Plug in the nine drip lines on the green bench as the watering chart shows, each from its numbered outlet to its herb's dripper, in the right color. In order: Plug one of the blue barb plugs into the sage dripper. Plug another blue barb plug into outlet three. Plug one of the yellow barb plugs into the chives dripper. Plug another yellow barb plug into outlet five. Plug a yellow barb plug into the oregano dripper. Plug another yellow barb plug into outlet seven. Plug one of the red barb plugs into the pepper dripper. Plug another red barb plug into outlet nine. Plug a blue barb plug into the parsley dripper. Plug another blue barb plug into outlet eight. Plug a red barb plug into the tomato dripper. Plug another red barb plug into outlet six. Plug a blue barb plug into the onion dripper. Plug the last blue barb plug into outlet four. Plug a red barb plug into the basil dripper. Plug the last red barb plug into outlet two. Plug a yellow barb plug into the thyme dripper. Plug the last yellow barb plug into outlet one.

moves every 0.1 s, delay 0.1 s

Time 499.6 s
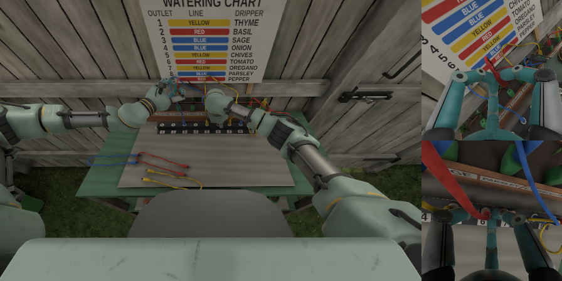C553 R518640392514590541594500467017t500466646i508503647m493503646e565586323 L471584389553506585585504447007t500525631i505501632m495501632e384554304 E500553

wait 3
R501499498
hold
hold
R502491491
R502483483
R498473472
R494468465501499500500
R496468464507494500500
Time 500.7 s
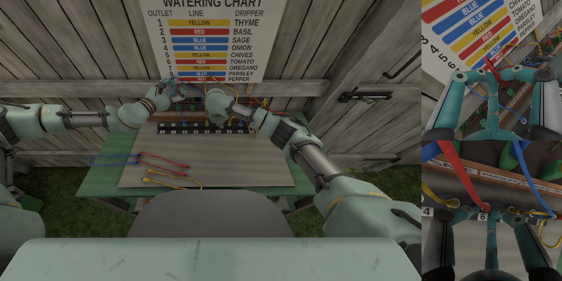C553 R518637388514590541594500467017t500466647i508503647m493503646e568586323 L471584389553506585585504447007t500525631i505501632m495501632e385554303 E500553

R502471467513488500500 L502500500500499500500
R513476469520483500500 L504507507502496501500
R524481469525481500500 L509515515503492501500
R537484468528482500500 L515525524505484502500
R548485466530484501500 L519532530505476501500
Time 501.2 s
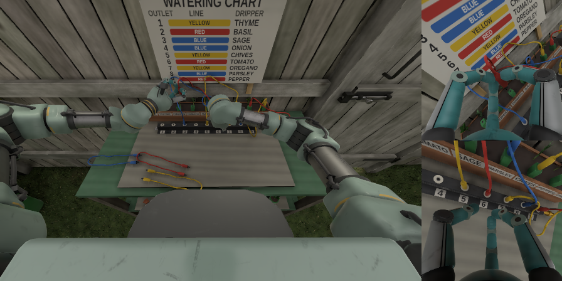C553 R520626377507581558598505482017t500466647i508503647m493503646e582586320 L471586391550505586586505450007t500525631i505501632m495501632e387556306 E500553

R558486464530487501500 L521538531503469500500
R564487463528489502500 L520540531499465498500
R568489464526492502500 L518543529494463498500
R571489466523494501500 L515544528489463498500
R572490467521496500500 L511544526488470498500
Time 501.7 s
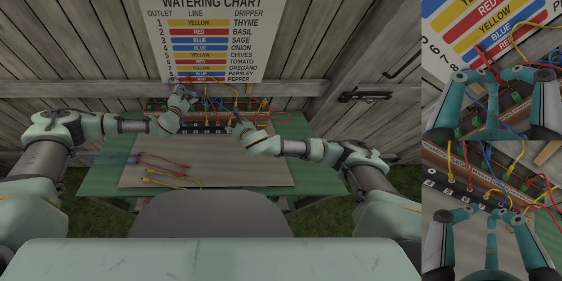C553 R539621365494554584600509501017t500466647i508503647m493503646e612590302 L477599403516502599599506484007t500525631i505501632m495501632e407572318 E500553

R572491468519497499500 L506541524489478499500
R572492470518498497500 L500535520492487499500
R570493472517498495500 L496527516
R561496476514498494500 L494518511498497500500
R549499480511498494500 L495512507
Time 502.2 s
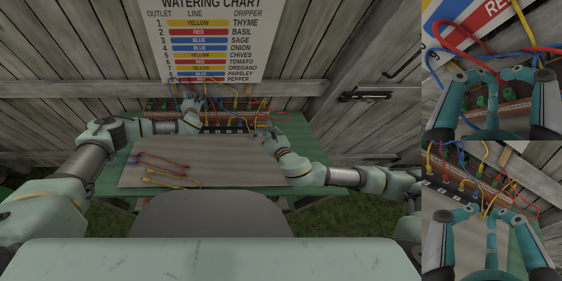C553 R567618354491531595600506507017t500466647i508503647m493503646e636582275 L478615413488515598599504512007t500525631i505501632m495501632e427583323 E500553

R531500487 L496506504
hold
hold
hold
hold
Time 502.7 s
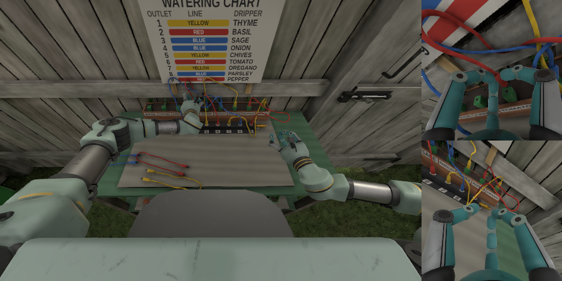C553 R580617349491523597600500509017t500466647i508503647m493503646e642576263 L477618415487515598599504513007t500525631i505501632m495501632e428584323 E500553

hold
hold
hold
L498499499
R498498500 L497499499
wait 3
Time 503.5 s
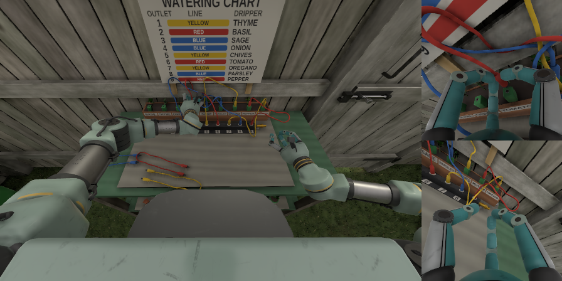C553 R580617349491523597600500509017t500466647i508503647m493503646e642576263 L477618415487515598599504513007t500525631i505501632m495501632e428584323 E500553

L497502497500500499500
L495506496
L494508497
L495508499500499499500
L496507500
R499499499 L498506500
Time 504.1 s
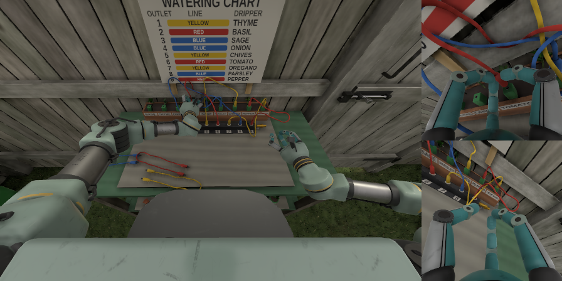C553 R580617349491523597600500509017t500466647i508503647m493503646e642576263 L476620415487516598599503513007t500525631i505501632m495501632e427585322 E500553

L499504499
hold
hold
hold
hold
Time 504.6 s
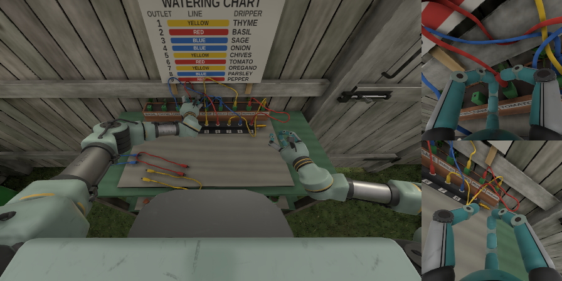C553 R579617349491523597600500509017t500466647i508503647m493503646e642576264 L475622415486515598599503513007t500525631i505501632m495501632e428586322 E500553

L499501499
hold
L499502498
L499503498
L499504498
hold
L498504499
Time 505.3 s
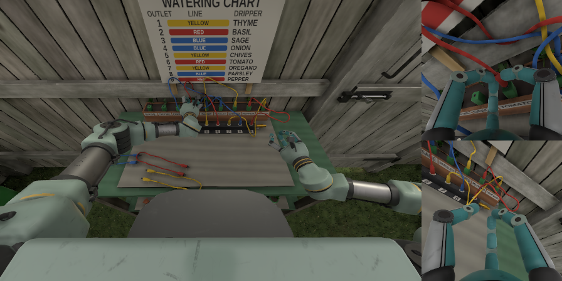C553 R579617349491523597600500509017t500466647i508503647m493503646e642576264 L475622415486515598599503513007t500525631i505501632m495501632e428586322 E500553

L498505499
L499505499
hold
hold
hold
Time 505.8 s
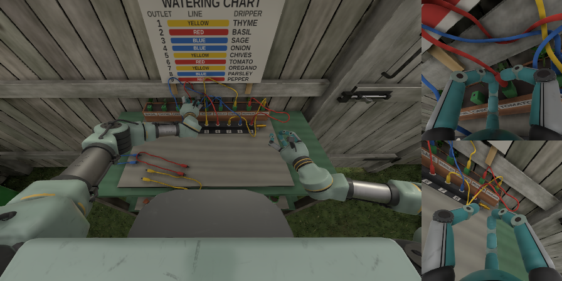C553 R579617349491523597600500509017t500466647i508503647m493503646e642576264 L475623415486515598599503513007t500525631i505501632m495501632e428587322 E500553

hold
hold
L499505499
L498508499
L498510499500500500500
L498512498
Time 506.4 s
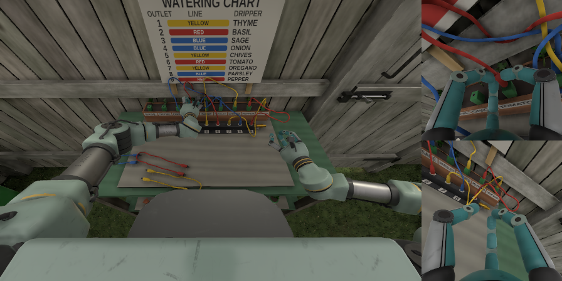C553 R579617349491523597600500509017t500466647i508503647m493503646e642576264 L475623415486515598599503513007t500525631i505501632m495501632e429587322 E500553

L499512498
L499513498
L498513498
hold
L497510499
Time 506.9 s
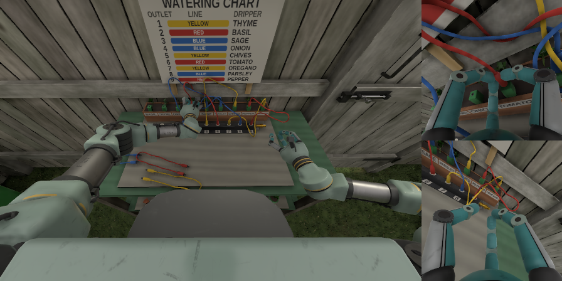C552 R579617350491522597600500509017t500466647i508503647m493503646e642576265 L475624416486514598599502513007t500525631i505502632m496501632e429588323 E500553

L498508499499500501500
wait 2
L498507499
L498506498
L498504498
L498502498
hold
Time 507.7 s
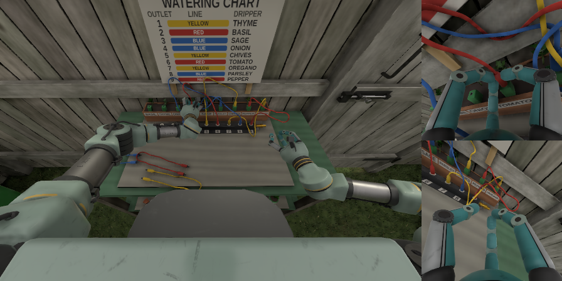C553 R579617350491523597600500509017t500466647i508503647m493503646e642576264 L475624416487514598599502513007t500525631i505502632m496501632e429588322 E500553

L498501499
hold
hold
L498499499
L498496499
L498495499t500486492
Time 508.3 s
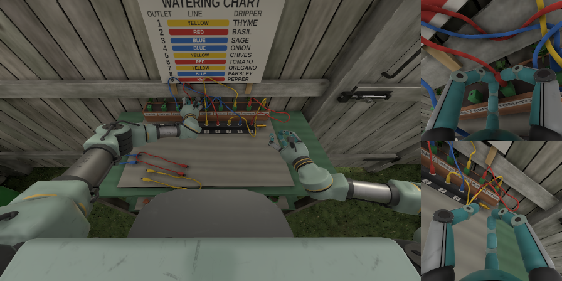C553 R579617349491523597600500509017t500466647i508503647m493503646e642576264 L475624415487515598599503513007t500525631i505502632m496501632e429588322 E500553

hold
hold
hold
L498496498t500495503i490501499m510502500
Lt500497509i492500502m508501502
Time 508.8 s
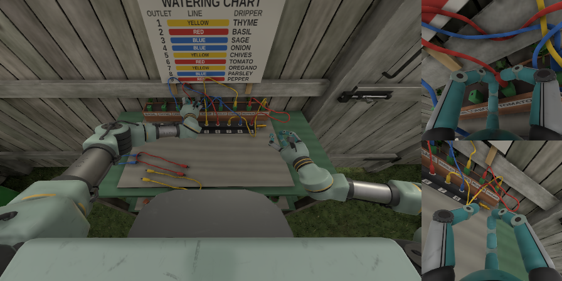C553 R579617349491523597600500509017t500466647i508503647m493503646e642576263 L475624415486515598599503513007t500525631i505502632m495501632e428587321 E500553

Li493500502
L497498501500500500500t500497505i494500502m506500502
L497499502t500497502i496499502m504500502
Li497498503m503499503
Li498498503m502499503
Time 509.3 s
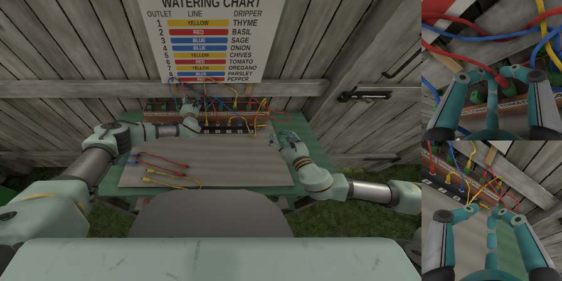C553 R579617349491523597600500509017t500466647i508503647m493503646e642576264 L475623415487515598599503513009t500524641i507499642m494499641e428587322 E500553

Li500498503m500498503
Li500498503m501499502
hold
hold
hold
Lt500509507
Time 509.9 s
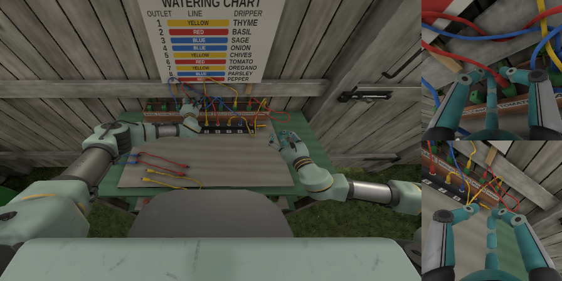C553 R579617349491523597600500509017t500466647i508503647m493503646e642576263 L475623415487515598599503513011t500524642i508496647m494497646e428587322 E500553

Lt500515507
Lt500517507
Lt500507501
Lt500499499
Lt500495498
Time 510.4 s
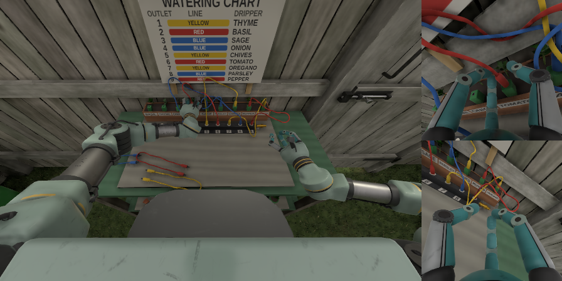C553 R579617349491523597600500509017t500466647i508503647m493503646e642576263 L475624415487515598599503513020t500538648i508496647m494497646e428587322 E500553

hold
Lt500498499
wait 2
L500497488
L501496477
L503492463
L504488453
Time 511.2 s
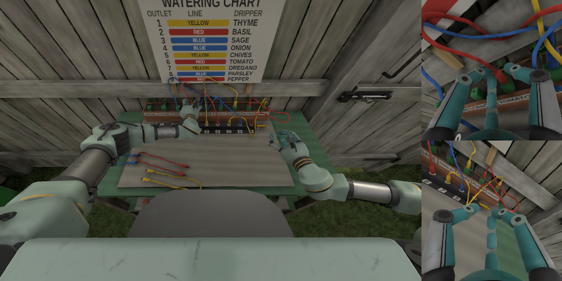C553 R579617349491523597600500509017t500466647i508503647m493503646e642576263 L476623411487515598599503513018t500534647i508496647m494497646e427587321 E500553

L504485443
L503485436
L502486431
L500487428
L495490426500499500500e483527474
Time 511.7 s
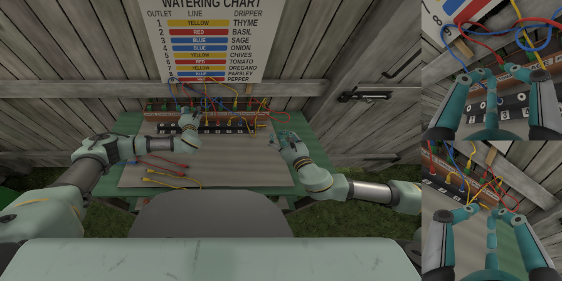C553 R580617349491523597600500509017t500466647i508503647m493503646e642576263 L477619389487516598599503513018t500534647i508496647m494497646e419593315 E500553

L489492424499499499500
L477495426497499498500
L466497431495499497500
L451499440494498497500
L443500450494498497500
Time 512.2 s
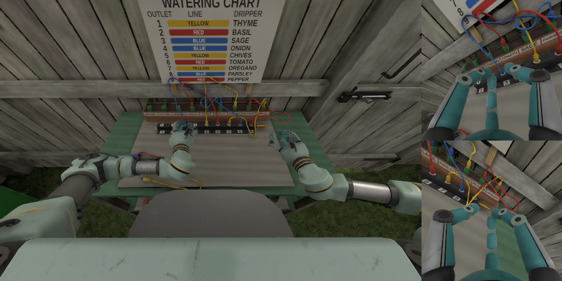C553 R580618349491523597600500509017t500466647i508503647m493503646e642576264 L470617362487520597599501513018t500534647i508496647m494497646e410604303 E500553

L444500463
L452500474497499498500
L468500485
L482499492
hold
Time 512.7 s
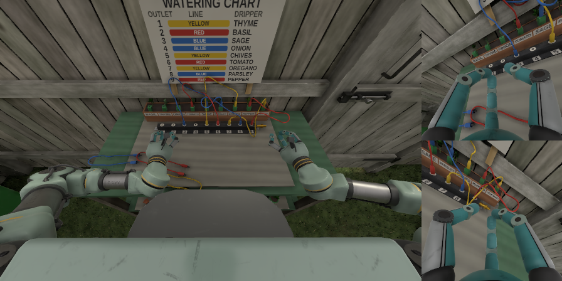C553 R580618350491523597600500509017t500466647i508503647m493503646e643576264 L453618351486525596599499514018t500534647i508496647m494497646e392601291 E500553

hold
hold
hold
B500501500
B500509500
B500524500
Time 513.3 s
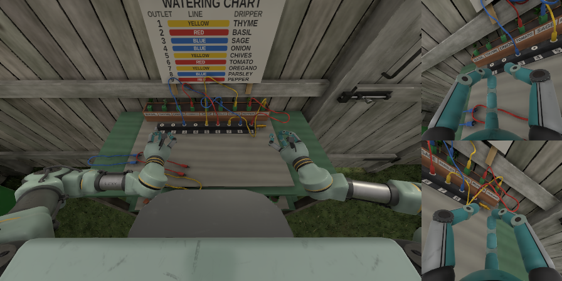C553 R580618349491523597600500509017t500466647i508503647m493503646e642576264 L452617350486525596599499514018t500534647i508496647m494497646e390600290 E500553

B500540500
B500551500
B500555500
B500553500
B499544500
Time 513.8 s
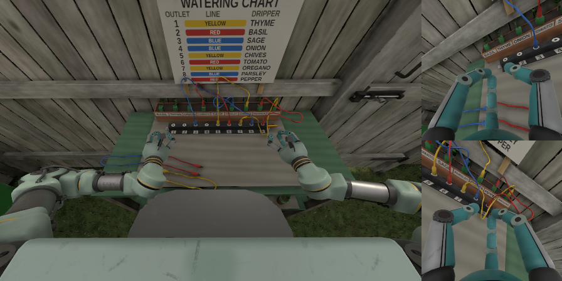C553 R578617349491523597600500510017t500466647i508503647m493503646e642576264 L450618350486525596599499515018t500534647i508496647m494497646e389599289 E500553

B499529500
B500512500
hold
hold
hold
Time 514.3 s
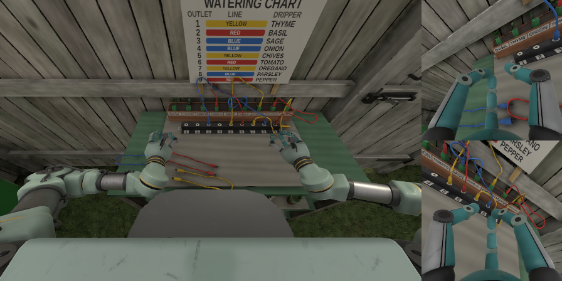C553 R581617350491523597600500509017t500466647i508503647m493503646e644575263 L453617350486525596599499514018t500534647i508496647m494497646e392600290 E500553

hold
hold
hold
hold
hold
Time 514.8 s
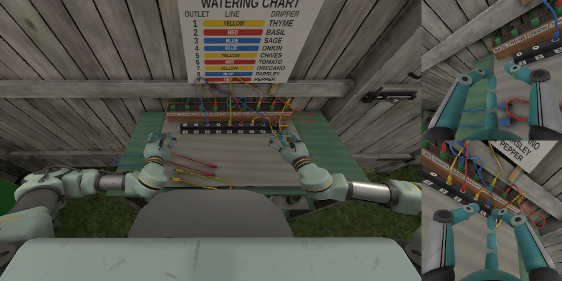C553 R580617349491523597600500509017t500466647i508503647m493503646e643576264 L452617350486525596599499514018t500534647i508496647m494497646e390600290 E500553

R501499499 L499499497501501492500
L496499495502501482500
L492500492503502470500
L491500491504504462500
L490500490504506457500
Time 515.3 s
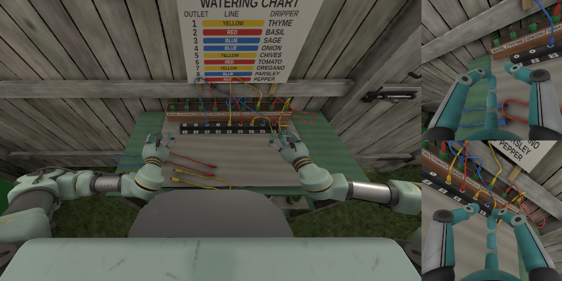C553 R579618349491523597600500509017t500466647i508503647m493503646e642576264 L451618349490526596598485514018t500534647i508496647m494497646e386598287 E500553

L491501490503508455500
L491501490500511454500
L491502490498514455500
L490502490494517458500
L490503490491520461500
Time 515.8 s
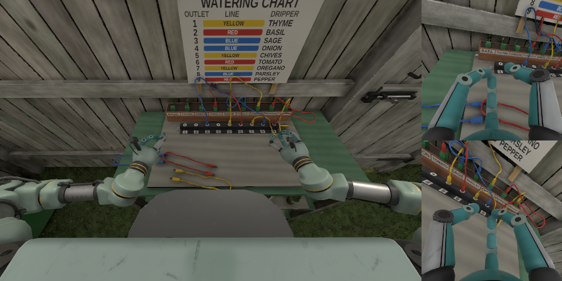C553 R580618349491523597600500509017t500466647i508503647m493503646e643576264 L448618346514522597574433504018t500534647i508496647m494497646e373588275 E500553

L490503491486522467500
L490503491482523472500
L491503491478523478500
L491504491475522483500
L491504492472521489500
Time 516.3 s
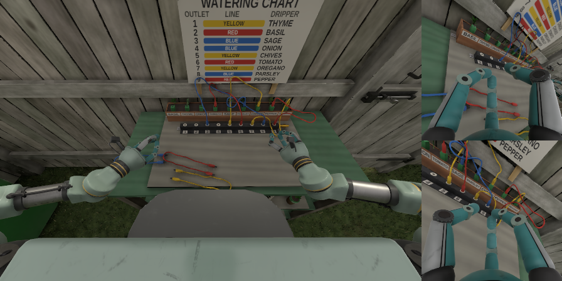C553 R580617350491523597600500509017t500466647i508503647m493503646e643576264 L446619343549524584539408503018t500534647i508496647m494497646e364573262 E500553

L492504493471518493500
L494502494475513497500
L496500495481509499500
L497500496486505501500
L497500497488503502500e500483511
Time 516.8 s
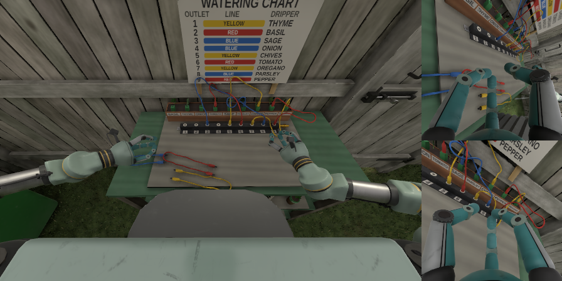C553 R580617350491523597600500509017t500466647i508503647m493503646e643576264 L444621341568542560533409526018t500534647i508496647m494497646e361564260 E500553

L497500497487503503500
L498501496483502504500
L497501496480501505500
L497502495474499508500
L496504495468495512500e506482527
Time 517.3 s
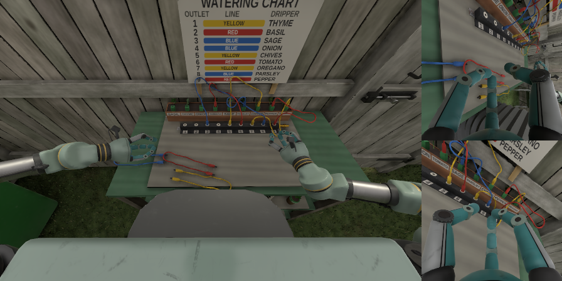C553 R580617350491523597600500509017t500466647i508503647m493503646e643576264 L443622339569555548537417541018t500534647i508496647m494497646e361558263 E500553

L495505495464489515500e510479536
L494506495463483518500
L494506495464477520500
L495507494467472520500
L496508495470468520500
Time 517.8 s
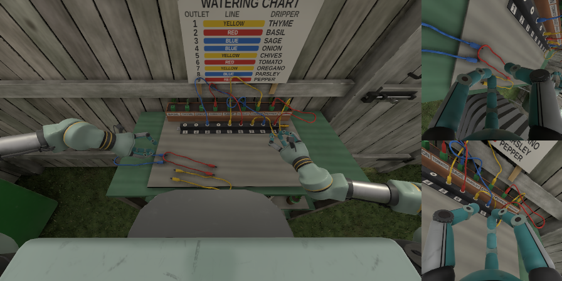C553 R580618350491523597600500509017t500466647i508503647m493503646e643576264 L441626337551582525541451577018t500534647i508496647m494497646e365551275 E500553

L497510495473465519500
L498512496477466517500
L498516496482469514500
L501519496487477510500e518499529
L506520496
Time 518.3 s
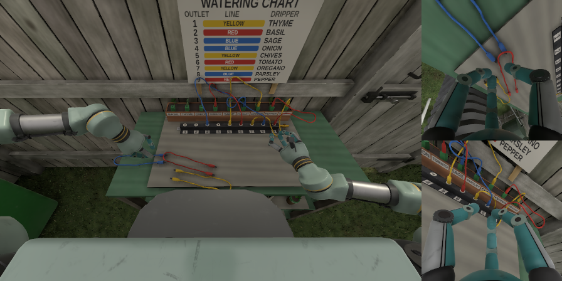C553 R580618349491523597600500509017t500466647i508503647m493503646e643576264 L439631335522597509510489599018t500534647i508496647m494497646e373547290 E500553

L509517497
L509514497
L506509498500499500500
L503504498
hold
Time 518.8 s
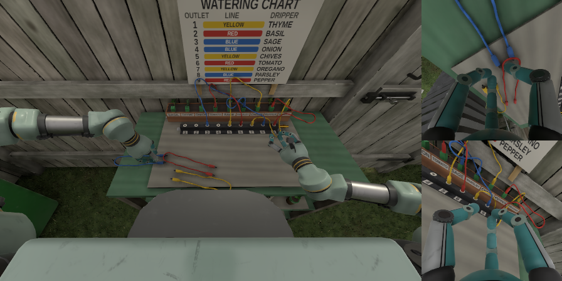C553 R580619349491523597600500509017t500466647i508503647m493503646e642576264 L441638334517598505498496600018t500534647i508496647m494497646e377549297 E500553

hold
hold
hold
L502512499500501500500
L503524499500502500500
L504531499
